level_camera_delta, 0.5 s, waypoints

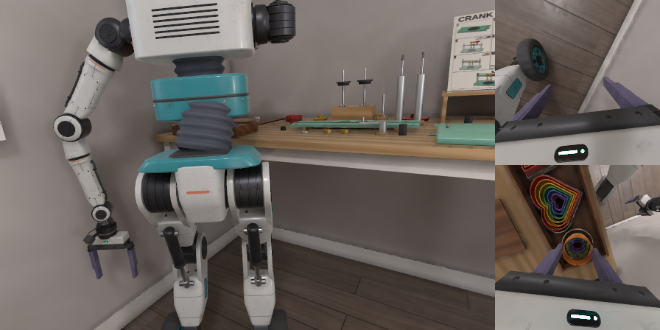R -259 92 1259, 0 100 0, -90 0 -44, 72. L -537 628 888, 0 100 0, -100 0 5, 128. Base. Camera 988, -2 26 97, 100 7 0

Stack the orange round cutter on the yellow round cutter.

R501524500500500500496 L500500500 B500500500
